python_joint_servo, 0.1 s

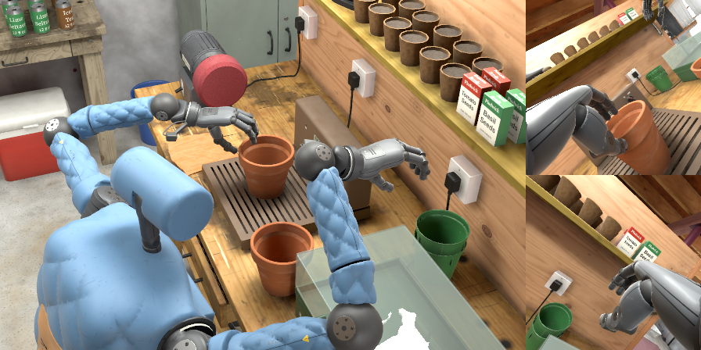R joints 140 39 -71 102 -122 98 -118, 585 -209 388, 57 -8 -82, 80 -15 58, 46, tips 17 15 123, 26 78 125, 6 79 125, -15 79 121. L joints 71 98 -31 131 100 -34 11, 499 298 188, 50 -31 -81, -68 44 -59, 46, tips 17 -15 123, 26 -78 124, 6 -78 125, -15 -78 121. Torso joints 190. Camera -194 -1037 1237, 39 69 -61, 87 -49 0
right.servo_j([2.449, 0.684, -1.238, 1.778, -2.134, 1.717, -2.064])
right.gripper.move(0.046)
right.move_thumb(0.017, 0.015, 0.123)
right.move_index(0.026, 0.078, 0.125)
right.move_middle(0.006, 0.079, 0.125)
right.move_ring(-0.015, 0.079, 0.121)
left.servo_j([1.240, 1.704, -0.535, 2.290, 1.744, -0.598, 0.192])
left.gripper.move(0.046)
left.move_thumb(0.017, -0.015, 0.123)
left.move_index(0.026, -0.078, 0.124)
left.move_middle(0.006, -0.078, 0.125)
left.move_ring(-0.015, -0.078, 0.121)
torso.move(0.190)

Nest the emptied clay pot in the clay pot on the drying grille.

right.gripper.move(0.047)
right.move_thumb(0.017, 0.016, 0.123)
right.move_index(0.027, 0.077, 0.125)
right.move_middle(0.006, 0.078, 0.125)
right.move_ring(-0.016, 0.078, 0.121)
left.servo_j([1.294, 1.515, -0.375, 2.238, 1.668, -0.909, 0.360])
left.gripper.move(0.037)
left.move_thumb(0.017, -0.020, 0.124)
left.move_index(0.026, -0.074, 0.125)
left.move_middle(0.006, -0.073, 0.125)
left.move_ring(-0.015, -0.074, 0.121)
